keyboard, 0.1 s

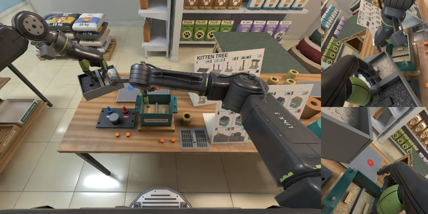R -55 469 432, 10 99 -1, 0 1 100, 73, tips 15 -13 123, 15 107 123, 6 44 74, -10 41 66, -21 39 59. L -236 349 415, 0 100 -1, -87 -1 -49, 7, tips 16 -35 124, 24 -57 125, 7 -57 126, -10 -43 56, -22 -42 51. Base. Head 0 52. Camera 678, 0 79 61, 100 0 0

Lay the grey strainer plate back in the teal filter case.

R> d17 r9 s7 j1 x1 index 0 -1 1 L> d15 f7 w2 e2 x7
